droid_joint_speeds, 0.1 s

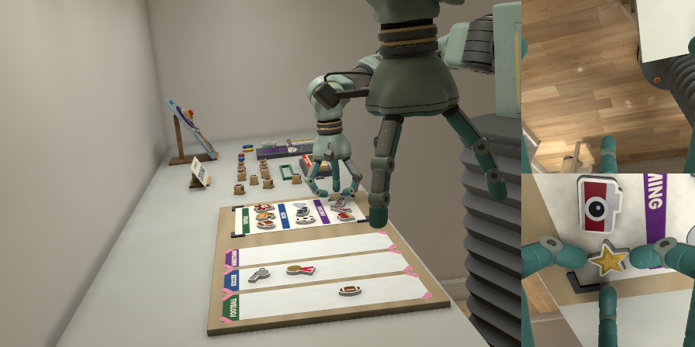R joints 109 98 -123 121 -128 95 -125, 284 -494 845, 0 0 -100, 52 -85 0, 41, tips 0 -29 132, 25 14 132, -25 14 132. L joints 111 43 -100 88 -114 117 -85, 531 273 1057, 0 0 -100, 0 -100 0, 142, tips 0 82 147, 71 -41 147, -71 -41 147. Torso joints 340. Base. Camera 893 867 1251, -29 -93 -22, -94 32 -11

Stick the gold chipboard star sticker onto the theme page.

[-0.09, 0.16, 0.03, 0.10, -0.07, -0.02, -0.03, 0.71, 0.000, 0.000, 0.000, 0.000, 0.000, 0.000, 0.000, 0.000, 0.000, 0.00, 0.00, 0.00, -0.01, 0.00, 0.00, -0.01, 0.00, 0.000, 0.000, 0.000, 0.000, 0.000, 0.000, 0.000, 0.000, 0.000, 0.000, 0.000, 0.000, 0.00]
